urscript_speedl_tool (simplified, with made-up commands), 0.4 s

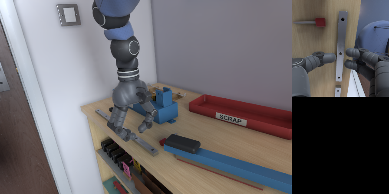R -61 313 522, 0 100 0, -81 0 -58, 20, tips 0 -22 159, 15 21 160, -15 21 160. Camera 339, -3 35 94, 100 10 0

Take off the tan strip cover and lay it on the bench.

speedl(in_tool([-0.091, -0.051, -0.173, 0.00, 0.00, 0.00]), a=5)
rq_move(228)
set_thumb([0.000, 0.003, -0.001])
set_index([0.000, -0.004, -0.001])
set_middle([0.000, -0.004, -0.001])
